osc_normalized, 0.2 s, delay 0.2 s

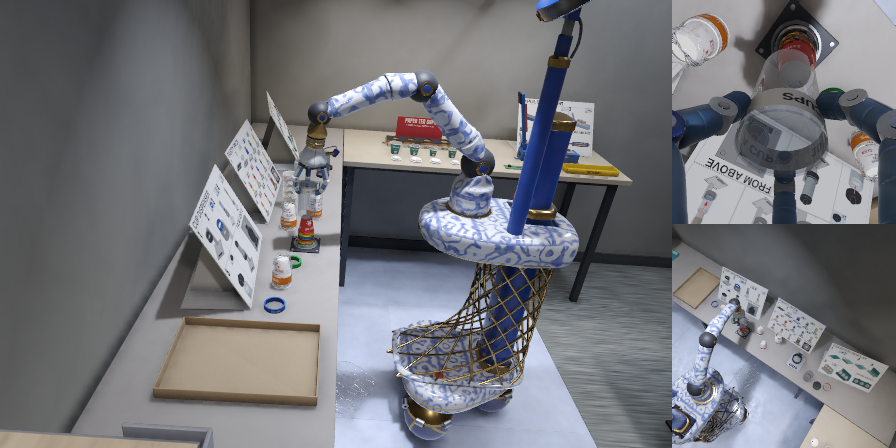R 619 105 215, 10 -3 -99, -16 99 -4, 53, tips 0 -34 146, 29 17 146, -31 18 146. Base. Camera 524 1603 877, 0 -89 -46, -100 -3 7

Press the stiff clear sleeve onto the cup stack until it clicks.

[0.000, 0.000, -0.172, 0.000, 0.000, 0.000, 0.46, 0.000, 0.000, 0.000, 0.000, 0.000, 0.000, 0.000, 0.000, 0.000, 0.000, 0.000, 0.000]
